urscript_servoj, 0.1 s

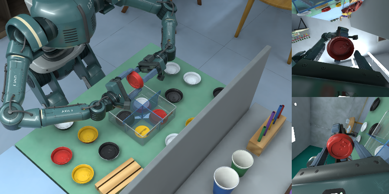R joints 60 49 -75 105 -16 36 -36, 429 -11 988, -1 100 0, 50 1 -87, 82. L joints 53 47 -67 106 -26 36 -118, 428 5 989, 0 -100 0, 87 0 50, 92. Torso joints 343. Base. Camera 1116 -802 2072, -41 52 -75, 76 65 3
servoj([1.0407, 0.8577, -1.3171, 1.8383, -0.2803, 0.6314, -0.6264]) # right
rq_move(64) # right
servoj([0.9329, 0.8229, -1.1743, 1.8473, -0.4583, 0.6361, -2.0549]) # left
rq_move(41) # left
set_torso([0.343])
set_base([0.000, 0.000, 0.0000])

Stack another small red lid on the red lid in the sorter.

rq_move(70) # right
rq_move(36) # left
